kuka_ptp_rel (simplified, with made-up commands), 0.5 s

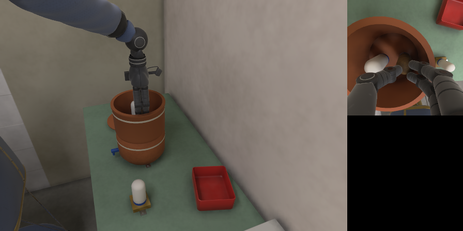R joints 152 10 -133 107 -45 50 -78, 662 12 269, -1 -1 -100, -15 -99 1, 12, tips 0 -18 177, 15 17 178, -15 15 178. Torso joints 378. Base. Camera 478 -759 761, 32 76 -56, 92 -38 1

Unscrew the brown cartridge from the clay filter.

PTP_REL {A1 3.71, A2 -2.90, A3 -5.58, A4 0.37, A5 9.01, A6 2.07, A7 -42.60}
GRIP(18.2)
SET_thumb({thumb_x 0.0, thumb_y -3.6, thumb_z -0.5})
SET_index({index_x 0.0, index_y 2.5, index_z 0.1})
SET_middle({middle_x 0.0, middle_y 6.3, middle_z 0.2})
